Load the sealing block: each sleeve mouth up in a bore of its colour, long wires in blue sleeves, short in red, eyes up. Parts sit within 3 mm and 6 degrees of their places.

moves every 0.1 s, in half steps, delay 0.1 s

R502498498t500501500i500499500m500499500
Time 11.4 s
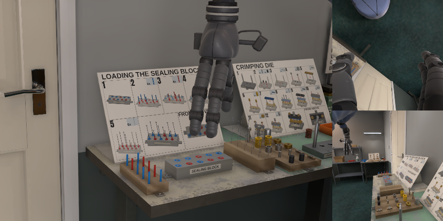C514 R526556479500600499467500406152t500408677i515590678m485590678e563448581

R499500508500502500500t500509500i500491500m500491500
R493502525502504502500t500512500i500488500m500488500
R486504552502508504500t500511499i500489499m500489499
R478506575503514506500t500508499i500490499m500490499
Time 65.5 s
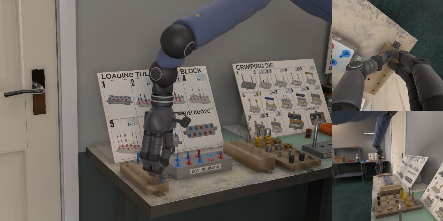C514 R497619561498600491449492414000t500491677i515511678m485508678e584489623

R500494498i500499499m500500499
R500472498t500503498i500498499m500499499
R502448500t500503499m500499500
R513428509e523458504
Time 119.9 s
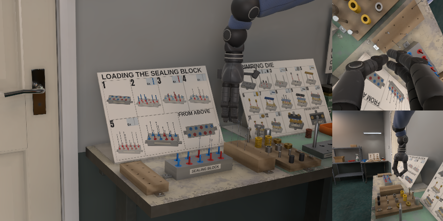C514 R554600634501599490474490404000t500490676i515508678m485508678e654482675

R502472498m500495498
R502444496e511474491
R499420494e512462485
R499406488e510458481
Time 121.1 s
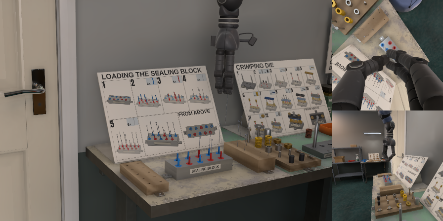C514 R543570606501600490474491404000t500493675i515506677m485506677e642464659

R425516436e417514459
R432532451
R459550472
R487556491
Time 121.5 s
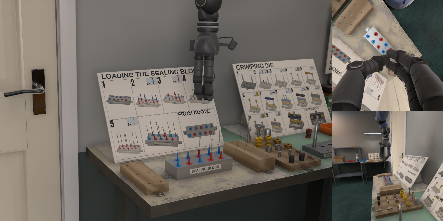C514 R527574593502599490473491404000t500493675i515506677m485506677e624466648

R502550500
R504534500
R502520498
R500508496
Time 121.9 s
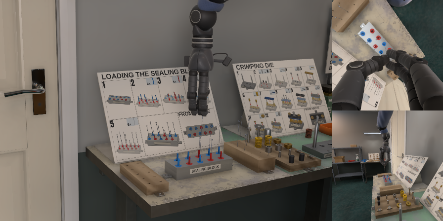C514 R526585592501599489473490404000t500493675i515506677m485506677e620472650

R502502496
hold
hold
hold
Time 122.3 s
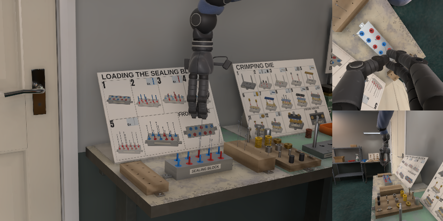C514 R525586592501599489473490404000t500493675i515506677m485506677e619473651

R502500498
R504502498e500498498
R504504498e500500498
R502504498e496508502
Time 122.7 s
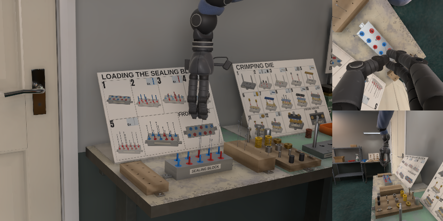C514 R526587592501599490473490404000t500493675i515506677m485506677e620472650

R500506498
R500506498
hold
hold
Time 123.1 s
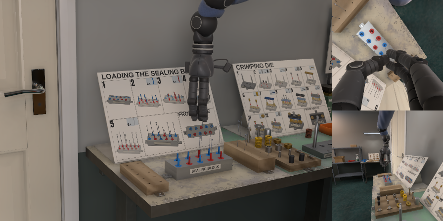C514 R526589592501599489473490404000t500493675i515506677m485506677e619474651

hold
hold
R500522496
R498546496500500498500
R498552498
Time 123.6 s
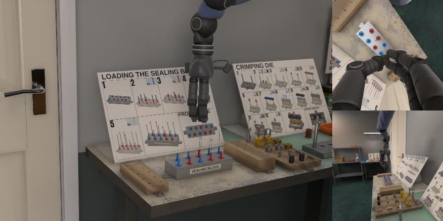C514 R526592592501599489473490404000t500493675i515506677m485506677e617477651

R500538498502500498500
R502520496e490510497
R502504496500500500500e496502498
hold
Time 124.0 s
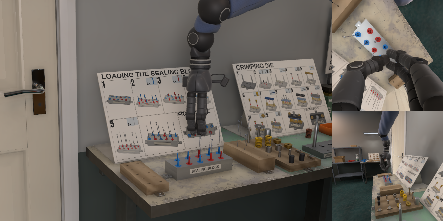C514 R525599592503599490473491404000t500493675i515506677m485506677e615479651

hold
hold
hold
Rt500502499i500498499m500498499
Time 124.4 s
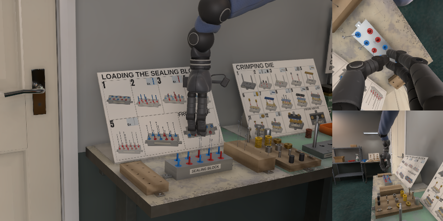C514 R526599592503599489473490404000t500493675i515506677m485506677e615479651

Rt500501500i500499500m500499500
Rt500498500i500501500m500502500
Rt500497500i500503500m500503500
Rt500496500i500504500m500504500
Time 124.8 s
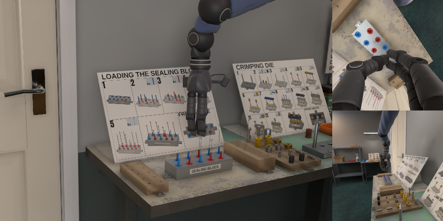C514 R526599592503599489473490404000t500491675i515507677m485507677e615479651

Rt500492500i500508500m500508500
Rt500493501m500507501
Ri500505501m500506501
Rt500498501i500503501
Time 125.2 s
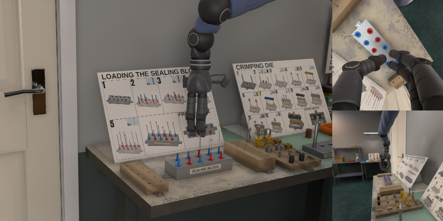C514 R526599592503599489473490404008t500484676i515514677m485514677e615479651

hold
R500484498t500499500
R500460498t500499500
R518448502
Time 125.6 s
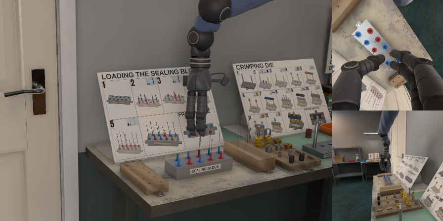C514 R525596592502599489473490404012t500482676i515516678m485516678e616477651

R549454509
R576472518e564486535
R591490526e575494546
R600506527500500500500e578506552
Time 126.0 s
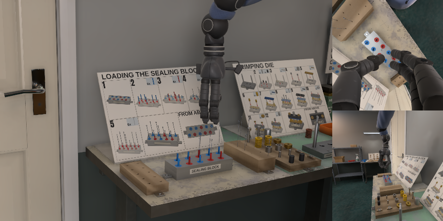C514 R540590596502599490473490404012t500482676i515516678m485516678e630474658

R601512525
R599518525
R597524526
R595530524500498500500e577524544
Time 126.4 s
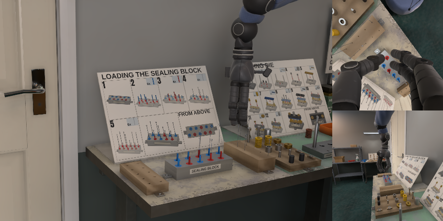C514 R562594602501599490473490404012t500482676i515516678m485516678e648477670

R589534522
R572538518
R554544512
R531540507
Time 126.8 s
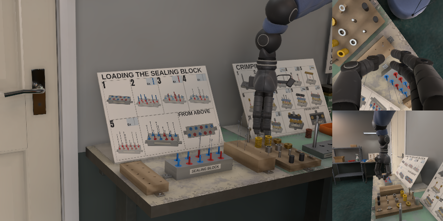C514 R578603607501599489474490404012t500482676i515516678m485516678e660484677

R514534500
R504522498e496512504
R502508498
hold
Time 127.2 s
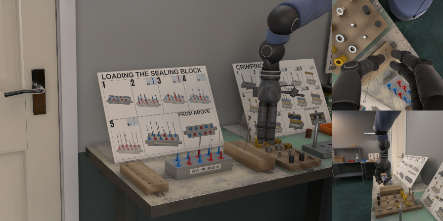C514 R579609607501599489474490404012t500482676i515516678m485516678e660486678

hold
hold
R500500498t500505500i500495500m500496500
R502502498
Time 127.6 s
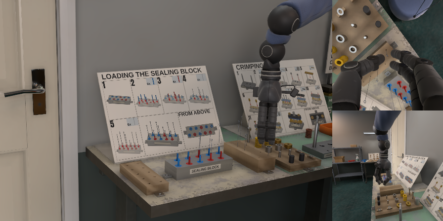C514 R580609607501599489474490404010t500483676i515515678m485515678e660486678

Ri500495500m500496500
Rt500505500i500495500m500496500
Ri500495500m500496500
R500498498t500504500m500495500
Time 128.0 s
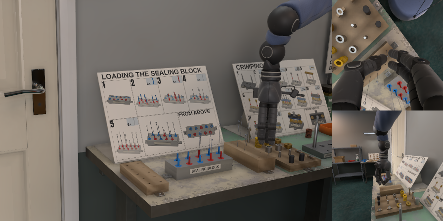C514 R580609607501599489474490404000t500489676i515510678m485511678e660486678

Rt500502499i500498499m500499499
Rt500505498i500496498m500497498
Rt500507497i500494497m500495498
R502492498i500494498
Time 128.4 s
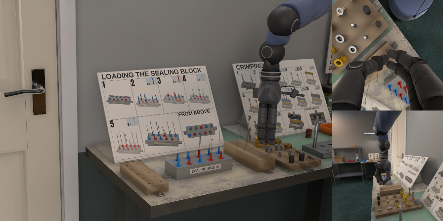C514 R580609607501599489474490404000t500493675i515507677m485507677e660487678

R502470498
R500444498
R500418496e529462491
R495408490e522454483
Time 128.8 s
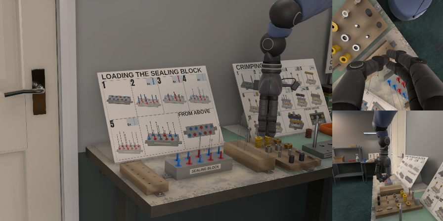C514 R580601608501599489474490404000t500493675i515506678m485506677e662484678

R466432469e477460474
R432468445e424474464
R406490436e399482457
R401496440e400490455
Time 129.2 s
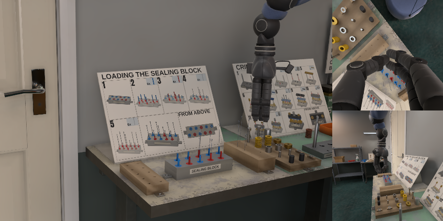C514 R570589600501599489474490404000t500493675i515506678m485506677e657475672

R404496448e407496456
R403496456e413500457
R398498465e415506455
R392502474e419510455
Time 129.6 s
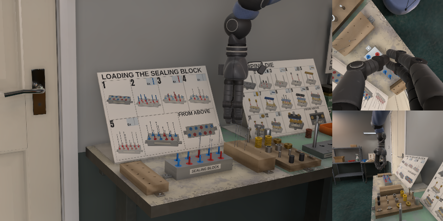C514 R548589590502599490474490404000t500493675i515506678m485506677e635472660

R395504481e425510454
R400504489e431512457
R413504495e442514464
R432508499e455516473
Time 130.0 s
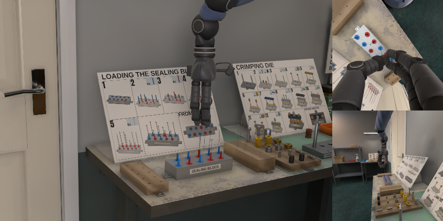C514 R523590587502599489474490404000t500493675i515506678m485506677e614474647

R460516500e470518487
R482520500e484518498
R496516500
R500508498
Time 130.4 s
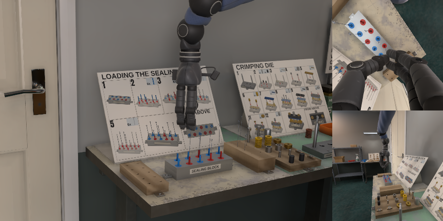C514 R517594587502599489474490404000t500493675i515506678m485506677e610476645

hold
hold
R502498498
hold
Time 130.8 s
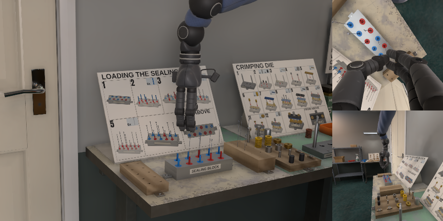C514 R517595587501599490474490404000t500493675i515506678m485506677e610477645

hold
R504500498
R506502497
R504504498
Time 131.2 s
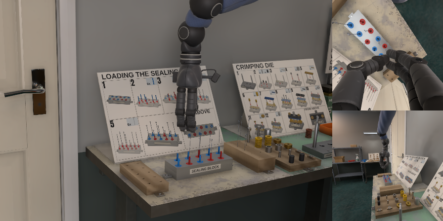C514 R518595587501599490474490404000t500493675i515506678m485506677e610477645

R502504498
R500506498
R500506498
R502504498
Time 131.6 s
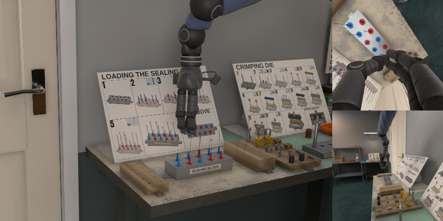C514 R518597587501599490474490404000t500493675i515506678m485506677e610478646

Ri500494498
hold
hold
R498522496500502498500
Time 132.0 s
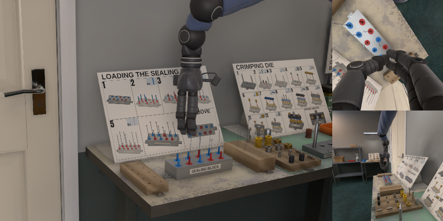C514 R518597587501599490474490404000t500493675i515506678m485506677e610478646

R498546496
R498552498500500496500
R498538498e481522496
R500520496
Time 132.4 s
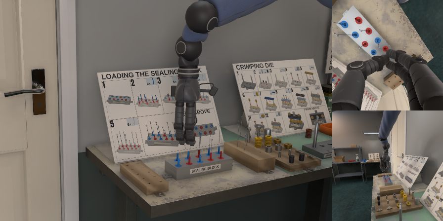C514 R517607587504599489473490404000t500493675i515506678m485506677e606484646

hold
hold
hold
hold
